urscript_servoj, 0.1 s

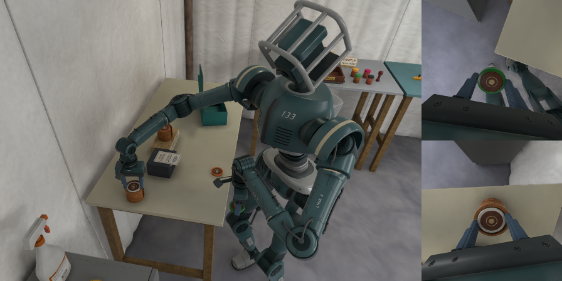R joints 67 31 -74 55 72 -82 -38, 586 -274 72, 0 1 -100, 87 -49 0, 58. L joints 55 28 -79 128 60 -102 60, 287 58 121, 2 -2 -100, -55 -84 1, 58. Torso joints 455. Base. Camera 765 632 1011, -41 -67 -62, -86 50 3
servoj([1.1698, 0.5427, -1.2886, 0.9685, 1.2567, -1.4287, -0.6630]) # right
rq_move(121) # right
servoj([0.9519, 0.4868, -1.3719, 2.2283, 1.0496, -1.7840, 1.0408]) # left
rq_move(121) # left
set_torso([0.455])
set_base([0.000, 0.000, 0.0000])

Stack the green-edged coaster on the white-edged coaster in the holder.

servoj([1.1599, 0.5254, -1.3327, 0.9221, 1.2774, -1.3736, -0.6794]) # right
rq_move(130) # right
rq_move(130) # left
set_base([0.000, 0.000, -0.0001])
